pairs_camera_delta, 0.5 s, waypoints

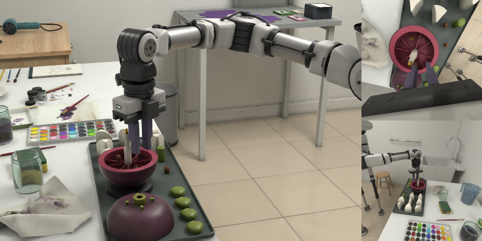R -87 56 1093, 1 93 37, 70 -27 66, 22. Camera 568, -1 -93 -37

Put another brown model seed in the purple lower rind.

position x=+49 y=-13 z=+76 rotation rx=-0.5 ry=-39.7 rz=-16.1
